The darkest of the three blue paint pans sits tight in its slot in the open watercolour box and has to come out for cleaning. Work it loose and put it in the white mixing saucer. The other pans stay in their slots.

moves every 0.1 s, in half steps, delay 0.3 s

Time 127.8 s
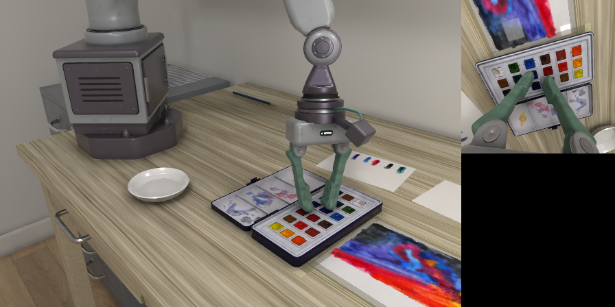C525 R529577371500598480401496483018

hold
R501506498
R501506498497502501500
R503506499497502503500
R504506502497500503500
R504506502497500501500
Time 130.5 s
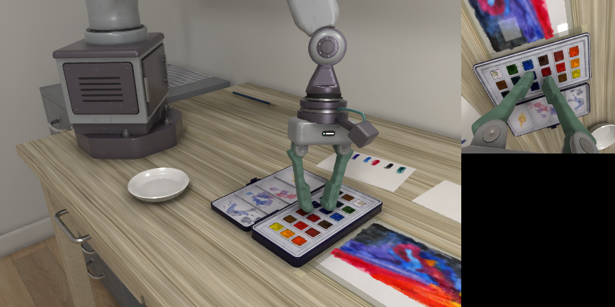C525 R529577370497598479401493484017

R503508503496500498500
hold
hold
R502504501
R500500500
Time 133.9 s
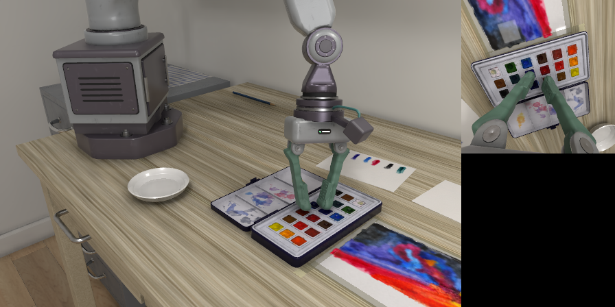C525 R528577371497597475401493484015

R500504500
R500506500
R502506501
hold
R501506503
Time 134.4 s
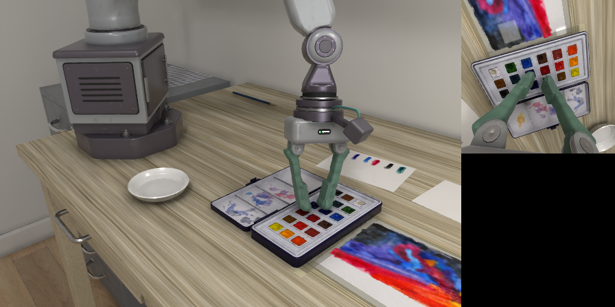C525 R528577371497597475401493484015

R503506503
hold
hold
hold
R498506499
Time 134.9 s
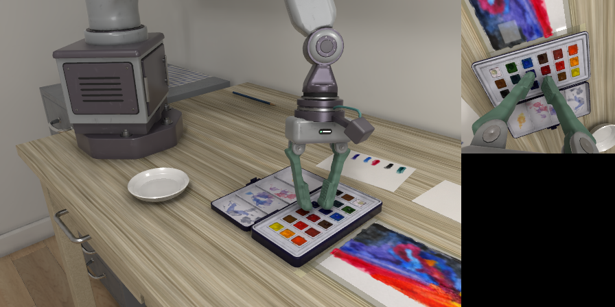C525 R528577371497597475401493484015

hold
hold
R498506499
R499506497500490500500
R501506498500482500500
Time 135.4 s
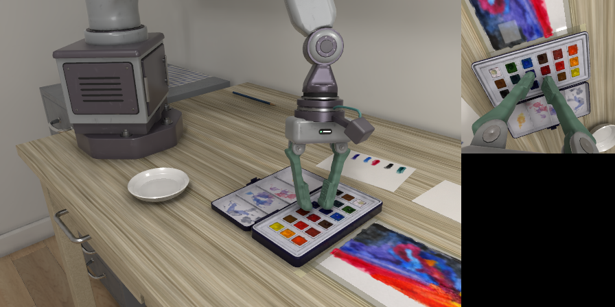C525 R528577371497597475401493484015

R501506498499478502500
R501506498499478502500
R501506498500482500500
R500506500500486500500
hold
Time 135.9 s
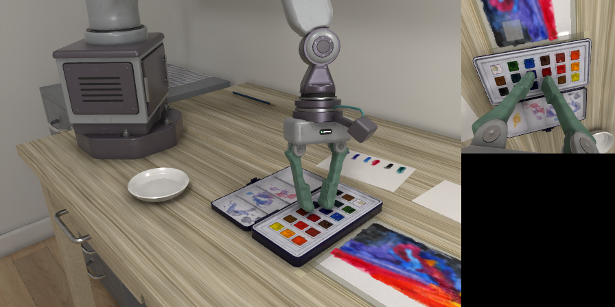C525 R529577371501597475405493470015

hold
R500504500
R500502500
R498500499499502502500
R497502501499504502500
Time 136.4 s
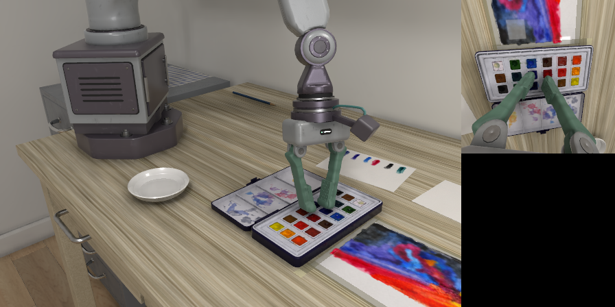C525 R529577370503597475407494465015

R497502501500506500500
R497502501500506500500
R496502500500506500500
hold
R497502501502504501500
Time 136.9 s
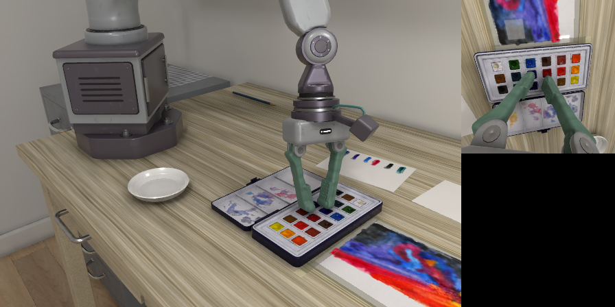C525 R528577370502597475405493468016

hold
R498502499499500502500
R498500499
hold
R500498500
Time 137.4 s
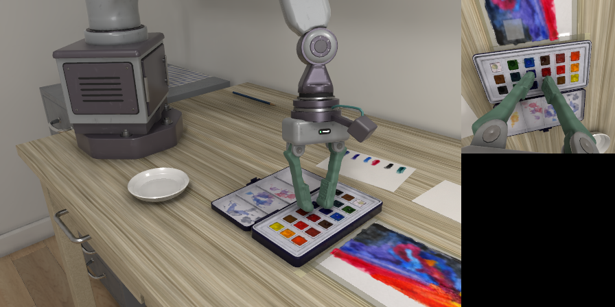C525 R528577371501597475405493471016

hold
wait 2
R502500501504492500496
R504500502511484500500
R504500502513478499500
R505500504515476500500
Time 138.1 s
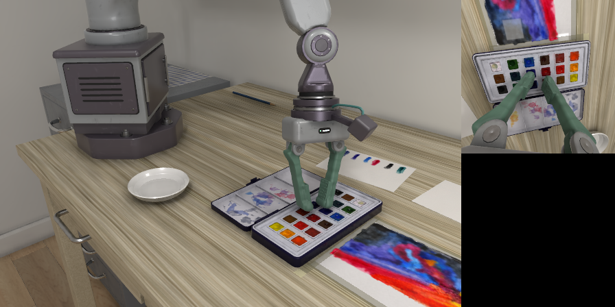C525 R528576371501597476406493468012

R505502504514474502500
R505504504514476502500
R504502502510482502500
R502502501506490500500
hold
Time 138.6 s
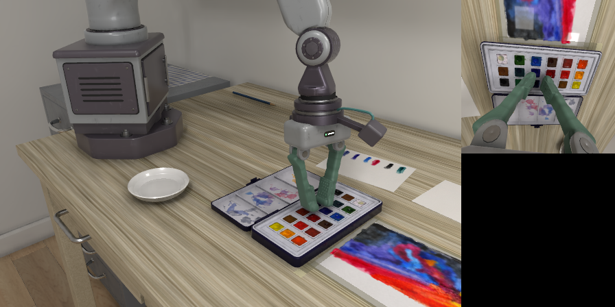C525 R529577372504599489414498448011

hold
R500500500500498500500
hold
hold
R500498500500504500500
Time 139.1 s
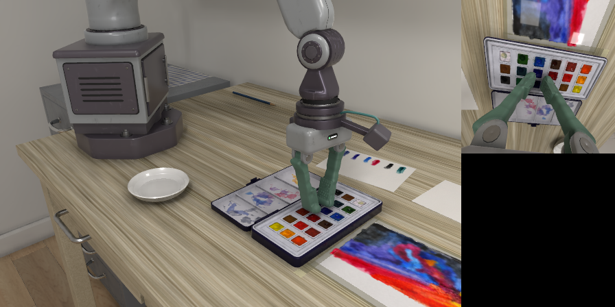C525 R529577372504600492417499444011

R498498499499508502500
R498500499499510502500
R501502498500508500500
R501502498500506500500
R500502500500504500500
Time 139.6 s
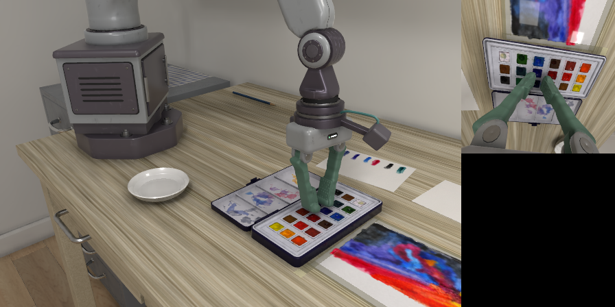C525 R529577372503600492415498448011

hold
R500502500
R500504500
hold
R500506500
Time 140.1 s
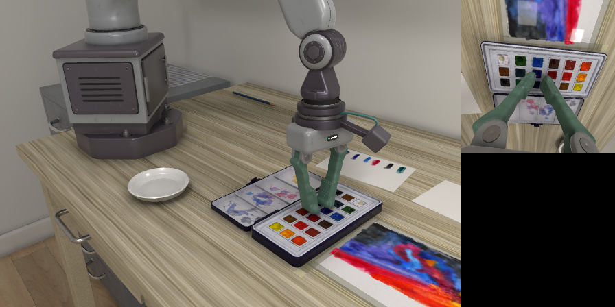C525 R529577372503600492413499450011

R500506500501502498500
R500506500501502498503
R500506500500500500503
hold
hold
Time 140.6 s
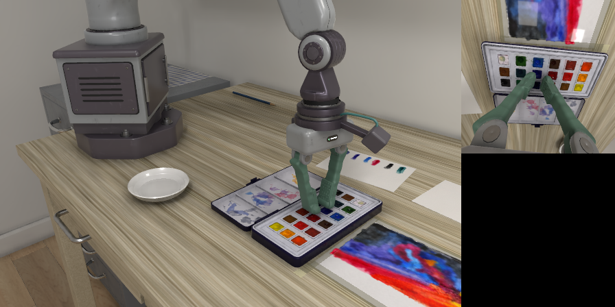C525 R529577372504600493413500451013

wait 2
R499506502500502500500
R498508504499506497500
R498508506499508497500
R498508506499508497500
R498506504502508496500
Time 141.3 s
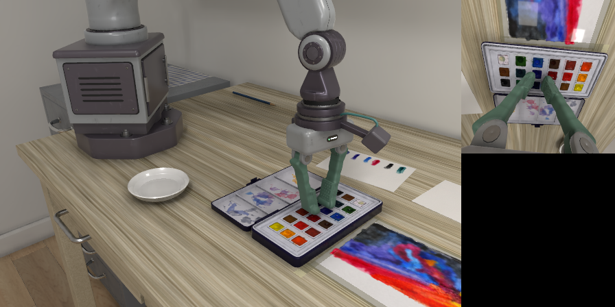C525 R530577372504600493413500451014

R497506503502510494500
R497504501503510493500
R497502501505510493500
R497502501504506495500
hold
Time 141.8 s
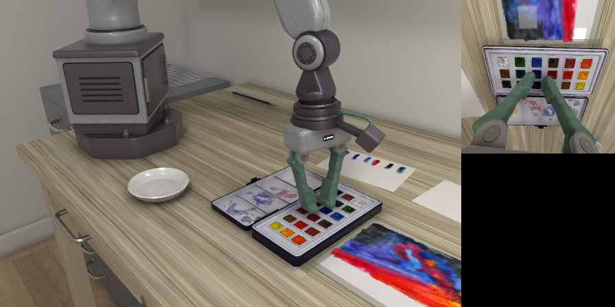C525 R529577372508599492409504459014

hold
R499500502
R499498502
R498496499493498501500
R500496496485498505500
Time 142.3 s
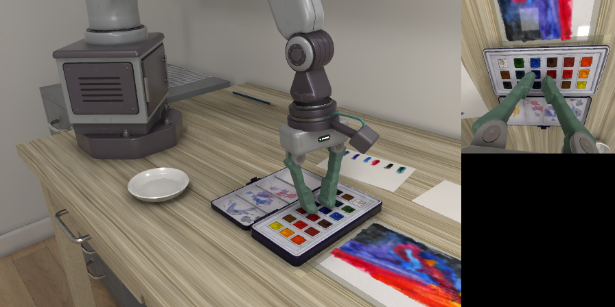C525 R529577372511599493408507462014

R502498496482496506500
R503500499485496505500
hold
hold
R500502500498500499500
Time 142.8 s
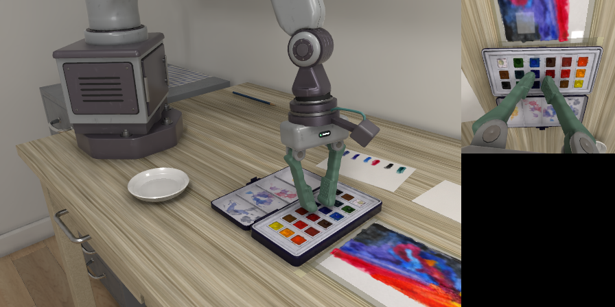C525 R529576371508598484408501460014

hold
hold
hold
R499500497502500501500
R499500497501500503500
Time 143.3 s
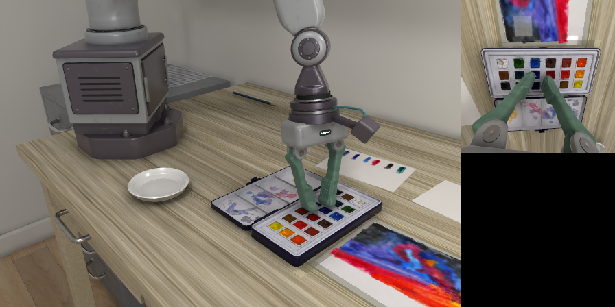C525 R529577371507598481409499460014

hold
R500502500
hold
R500502500
R500504500
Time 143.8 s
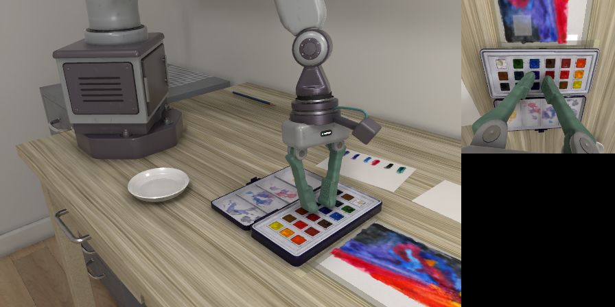C525 R529577371506598482409498460014

hold
R499506502
R499506502501500498500
R498508504503504499500
R497508503504510502500
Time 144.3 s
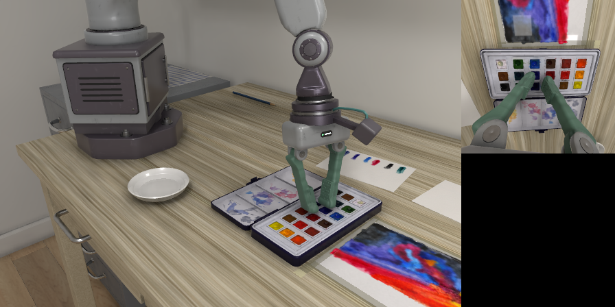C525 R529577371507598482409499459014

R496510505506512502500
R498510506507510503500
R498510506506506502500
hold
hold
